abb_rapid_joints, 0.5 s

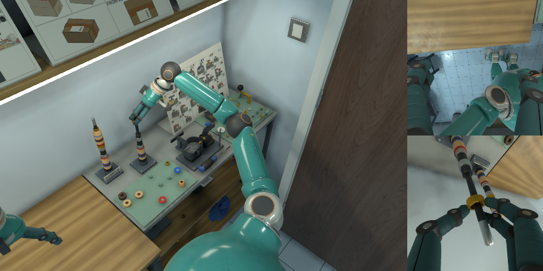R joints 116 61 -48 65 103 -84 -96, 682 -162 263, 30 54 -78, -68 70 23, 16, tips 0 -17 145, 12 22 146, -12 11 144. L joints 54 141 14 98 -32 115 -58, 293 328 396, 0 0 -100, 0 -100 0, 126, tips 0 75 145, 12 -74 147, -12 -74 147. Torso joints 354. Base. Camera -176 228 1058, 55 -46 -70, -64 -77 1
T_ROB_R: MoveAbsJ [115.7,61.1,-48.0,64.7,103.2,-84.4,-95.8], vmax, fine, tool0;
T_ROB_R: g_MoveTo 15.9;
T_ROB_R: Set_thumb [0.0,-16.8,144.8];
T_ROB_R: Set_index [11.5,21.5,146.3];
T_ROB_R: Set_middle [-11.5,10.8,143.8];
T_ROB_L: MoveAbsJ [54.1,141.3,13.8,97.5,-31.7,115.0,-57.8], vmax, fine, tool0;
T_ROB_L: g_MoveTo 126.1;
T_ROB_L: Set_thumb [0.0,75.1,145.4];
T_ROB_L: Set_index [11.5,-74.1,146.5];
T_ROB_L: Set_middle [-11.5,-74.1,146.5];
Set_torso [354.4];
Set_base [0.0,0.0,0.0];

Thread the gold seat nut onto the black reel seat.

T_ROB_R: MoveAbsJ [110.7,63.4,-50.2,70.2,104.4,-78.5,-95.8], vmax, fine, tool0;
T_ROB_R: g_MoveTo 1.1;
T_ROB_R: Set_thumb [0.0,-8.4,142.4];
T_ROB_R: Set_index [11.5,8.4,141.8];
T_ROB_R: Set_middle [-11.5,11.1,144.0];
T_ROB_L: MoveAbsJ [54.2,141.4,13.9,97.3,-31.7,115.2,-57.9], vmax, fine, tool0;
Set_torso [353.1];
